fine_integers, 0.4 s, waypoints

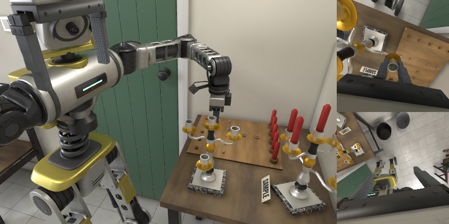R 285 -187 533, 0 0 -100, 0 -100 0, 110. L 378 289 185, 0 0 -100, -24 97 0, 26. Base. Camera 571 -433 648, -41 77 -50, 89 45 -3
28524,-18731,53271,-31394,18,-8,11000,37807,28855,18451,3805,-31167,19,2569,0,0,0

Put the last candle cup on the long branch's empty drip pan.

28556,-18715,53256,-31398,18,0,11000,37806,28854,18251,-7722,-30436,4,4069,-7,-1,0
